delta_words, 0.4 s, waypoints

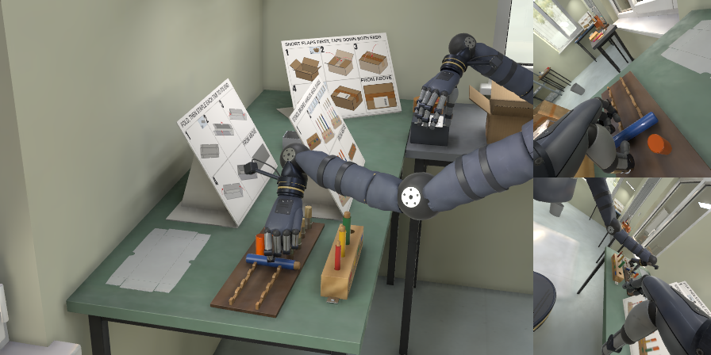R 443 595 1801, -12 98 -16, -58 -21 -79, 96, tips 15 -12 123, 21 106 124, 4 106 125, -13 107 122, -28 104 102. L 22 786 1437, 0 100 0, 29 0 96, 23, tips 16 -21 107, 16 -73 108, 7 -44 74, -10 -40 66, -21 -39 60. Base. Camera 1618, 0 38 92, 100 0 0

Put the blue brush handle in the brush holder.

R right 0 L down 23 tipaway 0 open 1t501501501i500500500m500500499r500500500l500500500 B500500500
